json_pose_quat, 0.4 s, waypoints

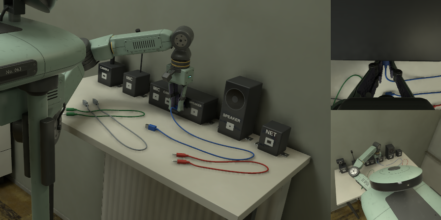R 700 -185 52, 8 -1 -100, -14 -99 0, 16. Base. Camera -525 -810 592, 81 44 -38, 52 -85 11
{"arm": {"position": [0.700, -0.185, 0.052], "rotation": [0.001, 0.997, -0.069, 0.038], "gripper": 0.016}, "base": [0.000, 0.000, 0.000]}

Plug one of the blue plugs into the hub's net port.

{"arm": {"position": [0.698, -0.184, 0.053], "rotation": [0.006, 0.997, -0.067, 0.043], "gripper": 0.026}, "base": [-0.001, 0.000, 0.000]}
